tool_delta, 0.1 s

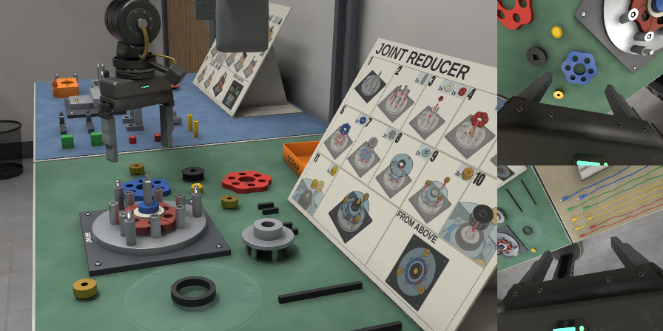R -12 28 308, 0 100 0, 16 0 -99, 110. L -181 316 963, 0 100 0, -72 0 -70, 100. Base. Camera 398, 0 34 94, 100 -1 0

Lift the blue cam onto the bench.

R500500500 L525515464500500500460 B500500500
